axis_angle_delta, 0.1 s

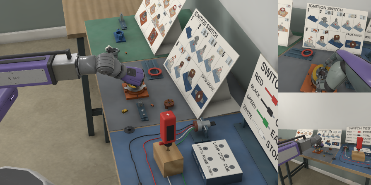R 681 200 53, -10 49 -86, 98 21 0, 22, tips 16 16 122, 15 73 123, 7 32 73, -8 29 66, -17 31 59. Base. Camera 1029 -1370 1153, -17 79 -58, 98 19 -3

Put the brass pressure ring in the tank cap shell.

position: 0.0 0.0 -1.0; rotation: -0.72 -0.61 -0.32 0.1; gripper: 0.8; thumb: 0.0 0.4 -0.1; index: 0.1 -0.7 -0.1; middle: 0.0 0.0 0.0; ring: 0.0 0.0 -0.1; little: 0.1 0.0 0.1
base: 0.0 0.0 0.0
